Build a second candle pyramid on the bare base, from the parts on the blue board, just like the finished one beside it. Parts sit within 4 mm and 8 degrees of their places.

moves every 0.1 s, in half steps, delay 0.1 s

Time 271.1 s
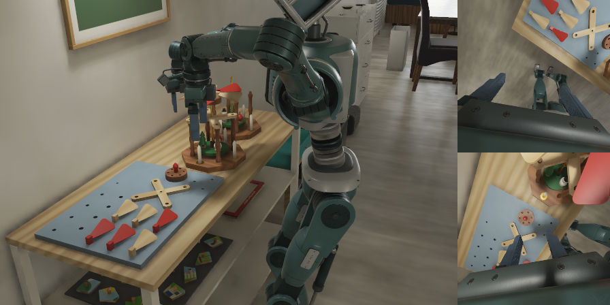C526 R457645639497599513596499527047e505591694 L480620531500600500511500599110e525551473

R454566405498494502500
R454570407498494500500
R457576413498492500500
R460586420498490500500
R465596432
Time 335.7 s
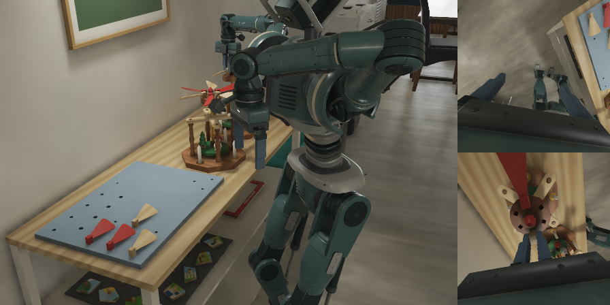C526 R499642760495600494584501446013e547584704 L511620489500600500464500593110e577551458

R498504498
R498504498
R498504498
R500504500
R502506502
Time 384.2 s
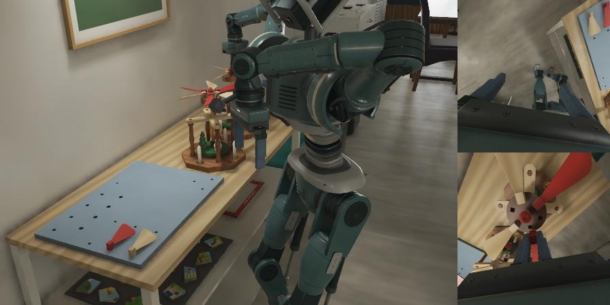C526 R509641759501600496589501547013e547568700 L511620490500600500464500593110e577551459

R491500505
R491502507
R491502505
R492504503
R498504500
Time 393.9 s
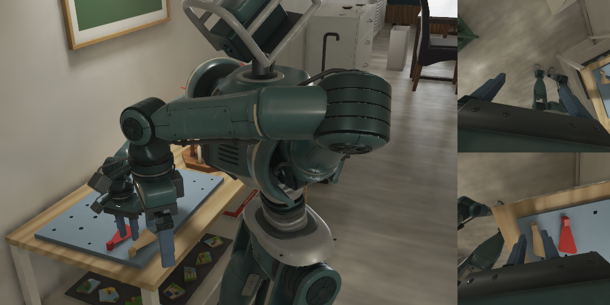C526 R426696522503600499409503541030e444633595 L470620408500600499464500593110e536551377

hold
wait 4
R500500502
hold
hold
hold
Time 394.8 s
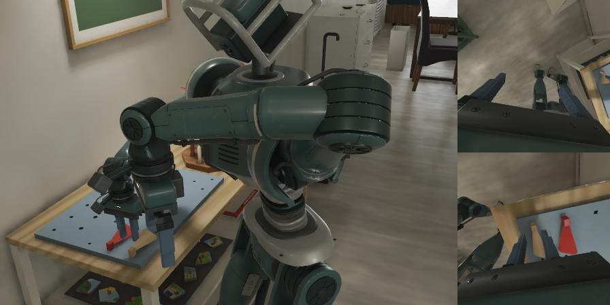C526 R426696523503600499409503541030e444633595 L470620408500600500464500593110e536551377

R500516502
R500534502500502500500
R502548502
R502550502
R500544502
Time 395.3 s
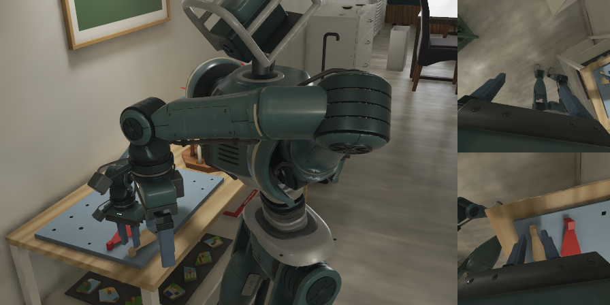C526 R427703523503600499409503542030e445635595 L470620408500600500464500593110e536551377

R500532500
R500518500
R500506500500500502469
R500500500
R500498500500500500500
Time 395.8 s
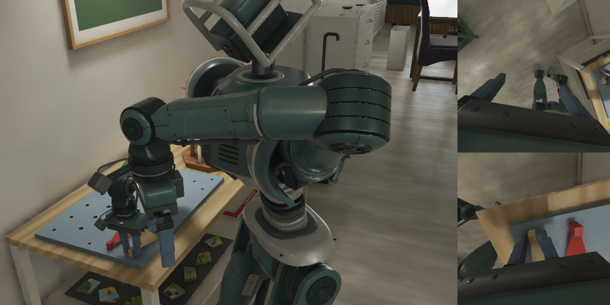C526 R427709523502600499409503542023e446638594 L470620408500600500464500593110e536551377

hold
hold
hold
R498496500
R498476500
R499452506500502500500
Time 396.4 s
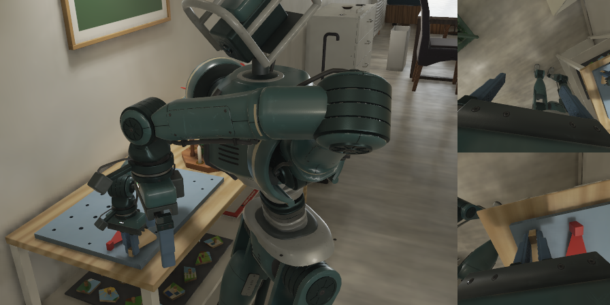C526 R427708523503600499409503542013e446637594 L470620408500600500464500593110e536551377

R498432534500508500500
R502422566500512500500
R504426592502518500500
R506434606502522498500
R504438612502522498500
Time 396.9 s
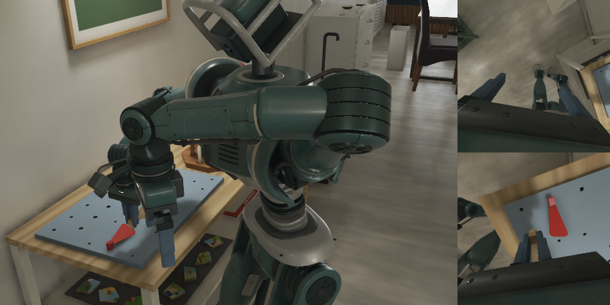C526 R427690538502600499414502552013e449624606 L470620408500600500464500593110e536551377

R502438613502522500500
R502438613504522499500
R502438613502522500500
R502438613502522500500e578380514
R503438615502522498500e581398504
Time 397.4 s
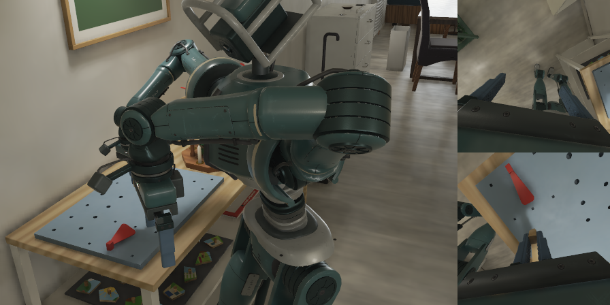C526 R427674568503600500427502568013e466590620 L470620408500600500464500593110e536551377

R503438615502522498500
R503438615504522499500
R504438612504522499500
R504438612502522498500
R502438613502522498500
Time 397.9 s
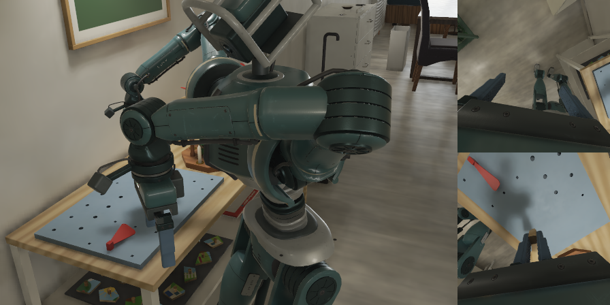C526 R428657598504600501442501581013e486567619 L470620408500600500464500593110e536551377

R502440613502522498500e539484493
R502440613504522499500e530492496
R504438612504524499500
R504438612502524498500
R502438613502522498500
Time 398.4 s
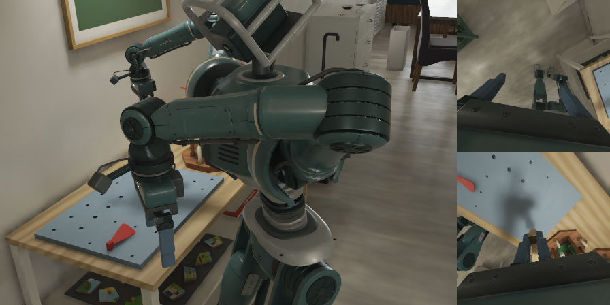C526 R428641628505600501461501592013e496563617 L470620408500600500464500593110e536551377

R502440613502522498500
R504442608504522498500
R504448592502518500500
R503460572502514500500
R501478542
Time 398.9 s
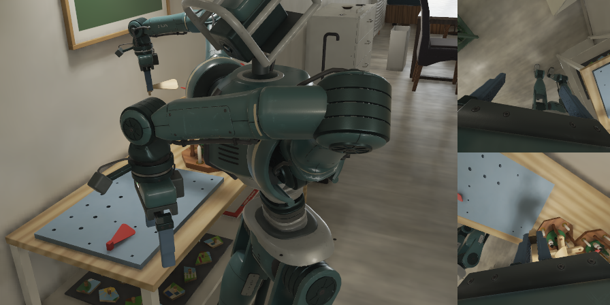C526 R429626654506600501478501598013e491564618 L470620408500600500464500593110e536551377

hold
hold
hold
B499499500
B496496498
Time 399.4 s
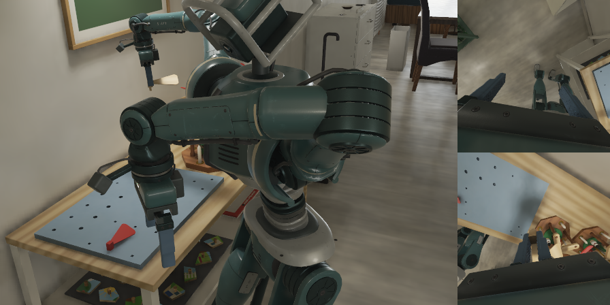C526 R429624658506600501480500598013e489564618 L470620408500600500464500593110e536551377

B491491495
B484484492
B477477490
B472472487
B469469485
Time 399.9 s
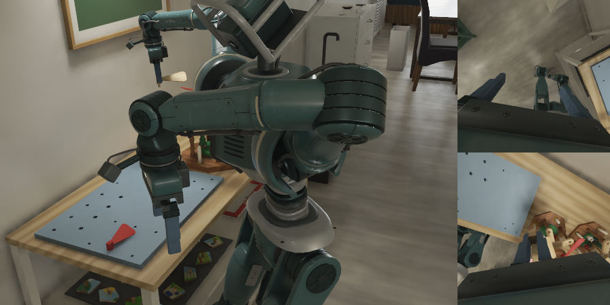C526 R438624670506600501482500598013e495564626 L472620419500600500467500594110e537551385

B466467483
B465465483
B466466484
B468468485
B472472486
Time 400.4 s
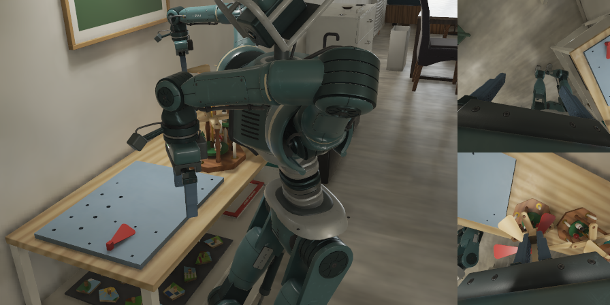C526 R459624698506600500488500599013e514564650 L478620446500600499472501596110e541551406

B476477488
B482482491
B489488494
B495495498
B497497499
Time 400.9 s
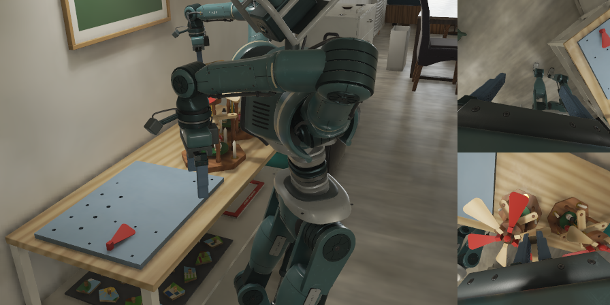C526 R472624713506600500492500600013e527564665 L483620461500600499476501597110e544551421

B494492497
B489485493
B484478490
B481473489
B478469487
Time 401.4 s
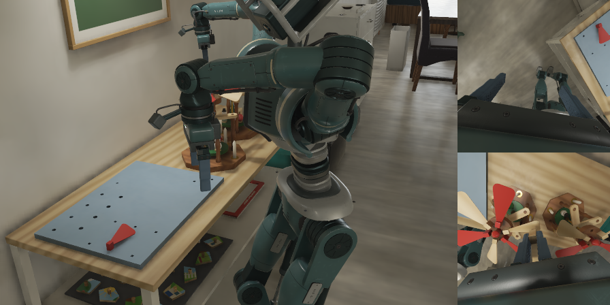C526 R479624722506600500494500600013e532564672 L484620469500600500478500598110e545551427

B475466486
B474464485
B474464485
B474465485
B475468486
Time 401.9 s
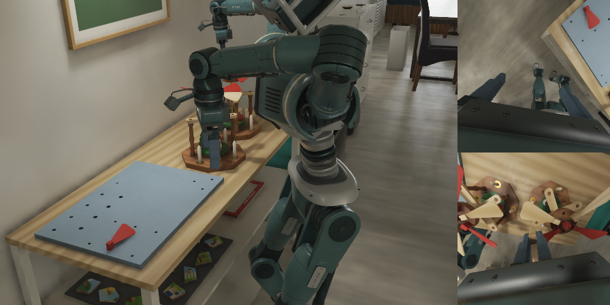C526 R498624746506600500499500600013e547564693 L489620494500600499483500599110e548551448

B478471487
B482475489
B486479492
B490485494
B494492496
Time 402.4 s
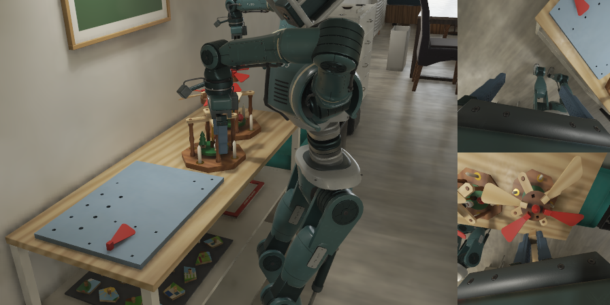C526 R513624764506600500503500600013e561564710 L494620512500600499487501599110e551551465

hold
hold
hold
hold
hold
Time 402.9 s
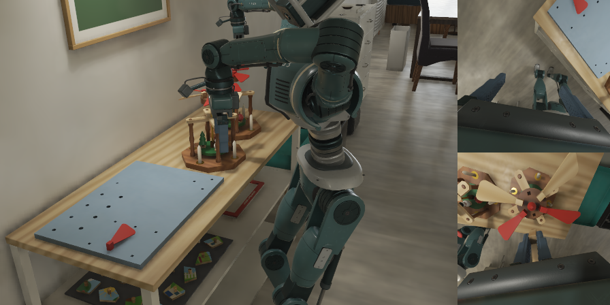C526 R514624765506600500504500600013e563564712 L494620513500600500488500599110e551551467

hold
hold
R499520504
R495544511
R495560509500502500500
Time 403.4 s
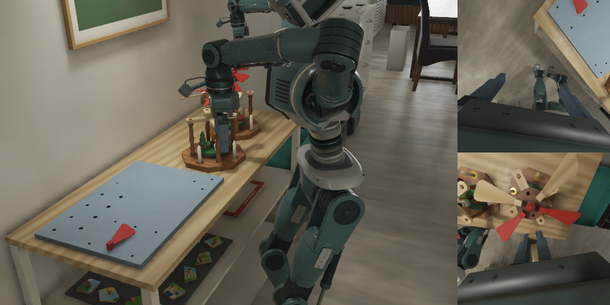C526 R514627766506600500504500600013e563565712 L494620513500600500488500599110e551551467

R499562504
R500554500
R500542500
R500524500
R500510500
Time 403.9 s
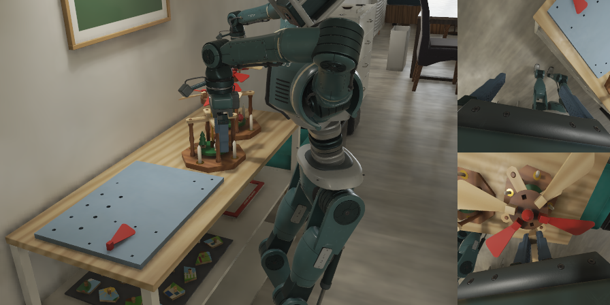C526 R513640767506600500505500600013e561569714 L494620513500600500488500599110e551551467

hold
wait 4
R498500500
R494500499
R490502497498500500500
R488504498
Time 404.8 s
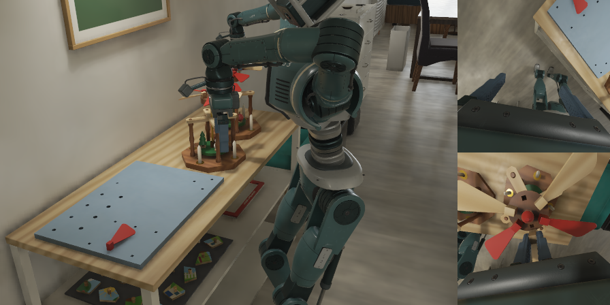C526 R513641767506600500505500600013e561570715 L494620513500600500488500599110e551551467

R490504499498500502500
R496504499
R502504500
R504504499
R502504500
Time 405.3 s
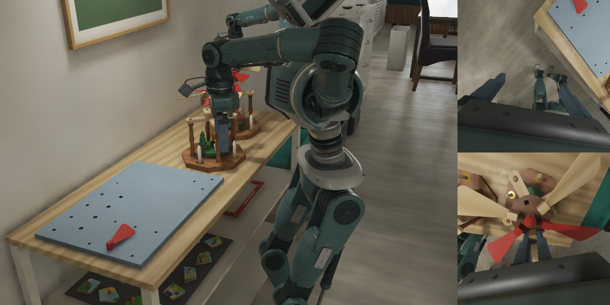C526 R511642766505600499505501600013e560571715 L494620513500600500488500599110e551551467

R502506500
R502506500
hold
R500504498
R500506500
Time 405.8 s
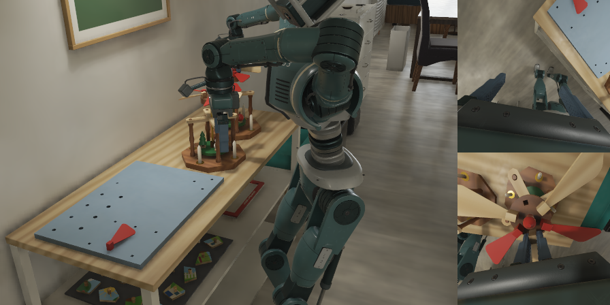C526 R512643766505600499505501600013e560571715 L494620513500600500488500599110e551551467

R498508500
R498508500
R500510500
R506508497
R507504493
